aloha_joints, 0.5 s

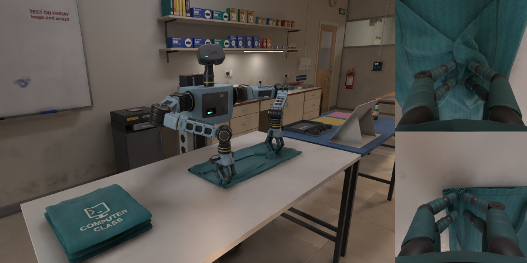R joints 89 52 -103 99 -93 76 41, 485 -236 811, 0 0 -100, -99 -11 0, 7, tips 19 -13 130, 19 10 129, -19 11 129, -19 -11 129. L joints 100 68 -117 128 -98 74 66, 367 242 817, 0 0 -100, 99 10 0, 19, tips 18 18 131, 19 -17 131, -19 -17 130, -19 17 130. Torso joints 629. Base. Camera 1314 -923 1346, -80 53 -27, 56 83 -3
[1.747, 1.189, -2.040, 2.236, -1.709, 1.292, 1.156, 0.17, 0.018, 0.018, 0.131, 0.019, -0.017, 0.131, -0.019, -0.017, 0.130, -0.019, 0.017, 0.130, 1.546, 0.904, -1.795, 1.721, -1.625, 1.329, 0.714, 0.06, 0.019, -0.013, 0.130, 0.019, 0.010, 0.129, -0.019, 0.011, 0.129, -0.019, -0.011, 0.129, 0.629, 0.000, 0.000, 0.000]

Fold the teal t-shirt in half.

[1.738, 1.180, -2.033, 2.213, -1.622, 1.322, 1.121, 0.30, 0.018, 0.025, 0.131, 0.019, -0.025, 0.131, -0.019, -0.025, 0.131, -0.019, 0.025, 0.131, 1.543, 0.908, -1.796, 1.728, -1.592, 1.366, 0.710, 0.30, 0.019, -0.025, 0.131, 0.019, 0.025, 0.131, -0.019, 0.025, 0.131, -0.019, -0.026, 0.131, 0.629, 0.000, 0.000, 0.000]
